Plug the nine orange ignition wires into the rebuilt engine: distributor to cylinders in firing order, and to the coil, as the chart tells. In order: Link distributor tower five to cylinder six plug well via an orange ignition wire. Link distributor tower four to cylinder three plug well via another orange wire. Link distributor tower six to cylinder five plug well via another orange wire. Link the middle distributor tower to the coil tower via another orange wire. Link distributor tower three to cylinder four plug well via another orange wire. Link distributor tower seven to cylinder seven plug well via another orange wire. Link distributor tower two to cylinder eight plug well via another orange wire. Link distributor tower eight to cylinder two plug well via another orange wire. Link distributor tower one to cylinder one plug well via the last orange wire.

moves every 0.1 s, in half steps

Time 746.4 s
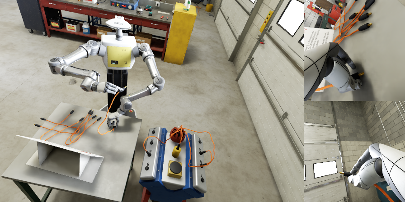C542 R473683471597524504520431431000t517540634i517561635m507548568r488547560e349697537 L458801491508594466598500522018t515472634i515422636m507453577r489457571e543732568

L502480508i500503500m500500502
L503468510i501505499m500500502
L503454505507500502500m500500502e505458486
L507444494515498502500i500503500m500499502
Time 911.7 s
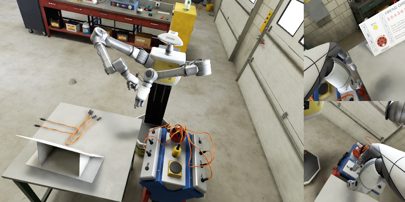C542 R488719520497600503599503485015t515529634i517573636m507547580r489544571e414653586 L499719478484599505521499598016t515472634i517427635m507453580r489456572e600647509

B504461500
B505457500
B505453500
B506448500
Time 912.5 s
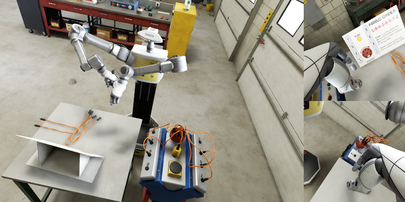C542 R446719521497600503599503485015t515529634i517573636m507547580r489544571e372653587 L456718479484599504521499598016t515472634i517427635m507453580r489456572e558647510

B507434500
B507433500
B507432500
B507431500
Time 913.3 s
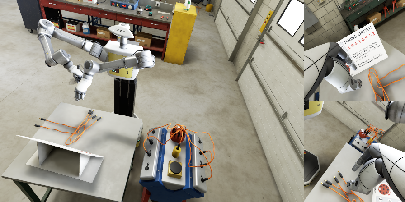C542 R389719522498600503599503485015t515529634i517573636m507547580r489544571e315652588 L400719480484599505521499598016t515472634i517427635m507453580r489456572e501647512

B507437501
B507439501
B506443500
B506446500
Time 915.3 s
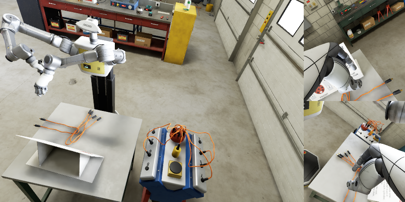C542 R331719524498600503599503485015t515529634i517573636m507547580r489544571e257653590 L341719482484599504521499598016t515472634i517427635m507453580r489456572e443647513

hold
L503512503
L499530504
L496556507
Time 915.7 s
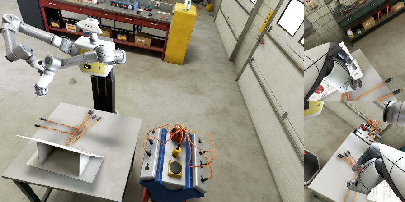C542 R331719524497600503599503485015t515529634i517573636m507547580r489544571e257652589 L341721482484599504521499598016t515472634i517427635m507453580r489456572e442648512

L494578508
L492594510e474556478
L492598510e472560478
L493598512e472566478
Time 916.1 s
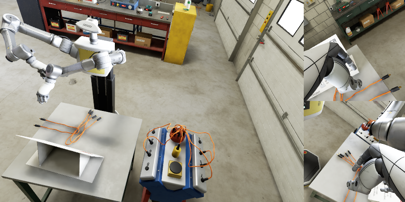C542 R331719524497600503599503486015t515529634i517573636m507547580r489544571e256653590 L339739483483598507520497598016t515472634i517427635m507454580r489456572e438659508

L491604515e466574480
L491602513e467576484
L490600511e469580485
L491602513495500503500e472584487
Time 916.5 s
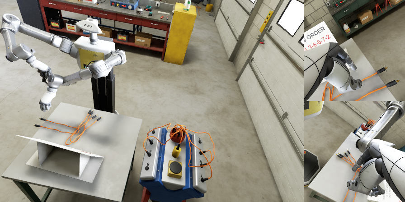C542 R331719524497600503599503486015t515529634i517573636m507547580r489544571e257653590 L337761485484599506520497598016t515472634i517427635m507454580r489456572e432674504

L492598510e473578492
L494594508
L492586508
L496566507
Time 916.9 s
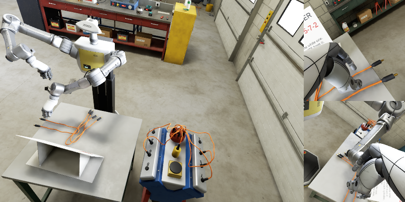C542 R331719524498600503599503485015t515529634i517573636m507547580r489544571e257653590 L335781487483599505520499598016t515472634i517427635m507454580r489456572e427689503

L498544507
L501520504
hold
hold
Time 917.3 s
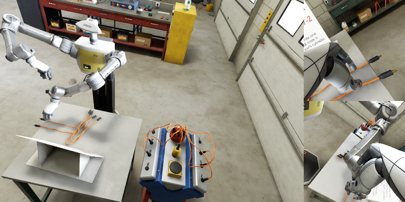C542 R331719524498600503599503485015t515529634i517573636m507547580r489544571e257653590 L334787487483598504520499598016t515472634i517427635m507454580r489456572e427695503

hold
hold
L493502506e486498504
L484506510
L470514518
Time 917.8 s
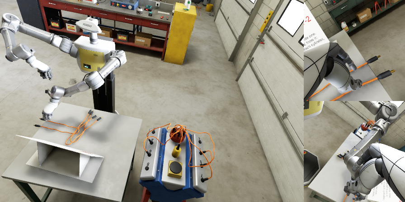C542 R331718524497600503599503485015t515529634i517573636m507547580r489544571e257652589 L332788488483598504520499598016t515472634i517427635m507454580r489456572e424695503

L458522521500500500500
L449524526500502500500
L451526525e448532524
L460528523500502500500e454532522
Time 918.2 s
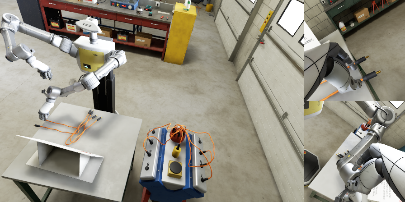C542 R331719524498600503599503485015t515529634i517573636m507547580r489544571e257652589 L322793492484599505521499598016t515472634i517427635m507453580r489456572e415701507

L472530518e466532519
L482528511e477532514
L493526506e484530510
L499518502e491522506
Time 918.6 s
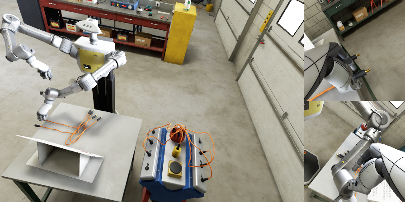C542 R331719524497600503599503485015t515529634i517573636m507547580r489544571e257653589 L317800494484599505522498598016t515472634i517427635m507454580r489456572e410707510

L502508501e495512503
L502504501e499508502
Le501502502
hold
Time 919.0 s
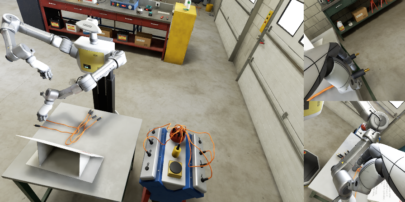C542 R331718524498600503599503485015t515529634i517573636m507547580r489544571e257652589 L317801494484599505522499598016t515472634i517427635m507454580r489456572e409708510

hold
Lt500498500
Lt501495500i500504500
hold
Lt501496500
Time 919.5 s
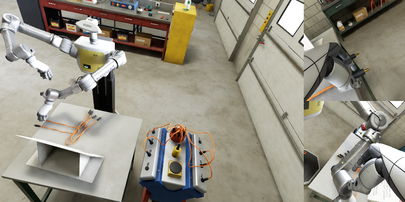C542 R331719524498600503599503485015t515529634i517573636m507547580r489544571e257652589 L317801494484599505522499598011t516468634i517429635m507454580r489456572e409708510

Lt501496500i500504500
Li500504500
Lt501496500i500504500
Lt501496500i500504500
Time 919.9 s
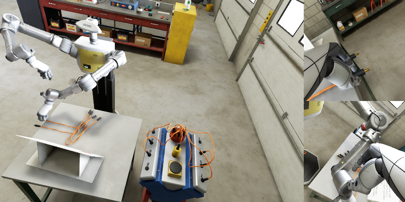C542 R331719524498600503599503485015t515529634i517573636m507547580r489544571e257652589 L317801494484599505522499598004t516464634i517433635m507453581r489456572e410708510

Li500504500
Lt500496499i500505499m500500499
Lt502482493i503518493m500500497r500500497
Lt504470486i506529486m500500496
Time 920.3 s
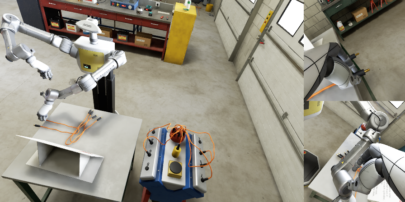C542 R331719524498600503599503485015t515529634i517573636m507547580r489544571e257652589 L317801494484599505522499598001t517461634i517436635m507453579r489456571e410708510

Lt504467484i507532483r500500497
Lt503470486i506529485m500500497r500500497
Lt503472487i506528486m500500497r500500497
Lt503472487m500500497r500500497
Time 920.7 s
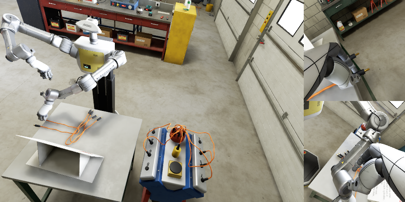C542 R331719524498600503599503485015t515529634i517573636m507547580r489544571e257652589 L317801494484599505522499598000t517458633i517438634m507453576r489456567e410708510

Lt502472487m500500497r500499497
Lt502472487m500500497r500499497
Lt502472487m500500497r500499497
Lt502472487m500500497
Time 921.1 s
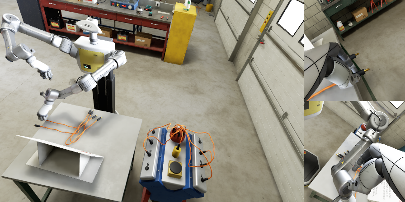C542 R331719524498600503599503485015t515529634i517573636m507547580r489544571e257652589 L317801494484599505522499598000t517458633i517438634m507453572r489455563e410708510

Lt502472487m500500497r500499498
L503492503t502472487m500499498
L503486503t502472487m500499498r500499499
L502470501t502472487
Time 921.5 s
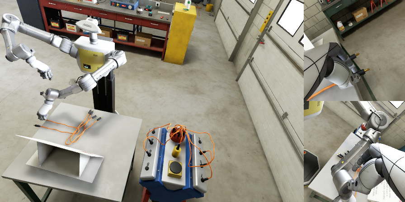C542 R331719524498600503599503485015t515529634i517573636m507547580r489544571e257652589 L317800494484599505522499598000t517458633i517438634m507452569r489454561e410707510

L502460501t502472487
L502460501t502472487
L502470499t502472487e498480499
L502484501t502472487e496488501
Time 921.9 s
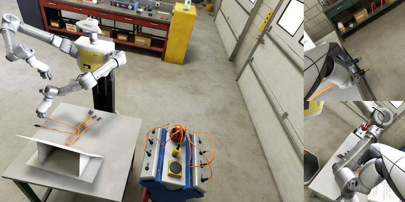C542 R331719524498600503599503485015t515529634i517573636m507547580r489544571e257653589 L317793494483598505522499598000t517458633i517438634m507452568r489454561e411702509

Lt502472487e499492502
Lt502472487
Lt502472487
Lt502472487
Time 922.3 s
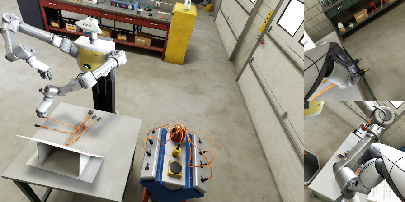C542 R331719524498600503599503485015t515529634i517573636m507547580r489544571e257652589 L317793494483598505522499598000t517458633i517438634m507452568r489454561e410701509

Lt502472487
Lt502472487
Lt502472487
L506494500499502502500t502472487
L512490499t502473487
L526482495501504504500t502473487
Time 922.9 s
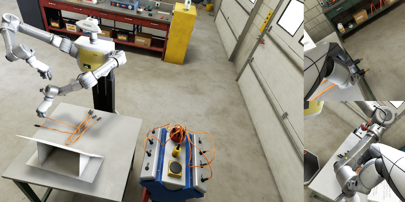C542 R331719524498600503599503485015t515529634i517573636m507547580r489544571e257652589 L319791494482598505523499597000t517458633i517438634m507452568r489454561e412700509

L537472492501508504500t502472487
L551462491500512506500t502473487
L563452488501514510500t502473487e583464468
L571446486501514512500t502473487
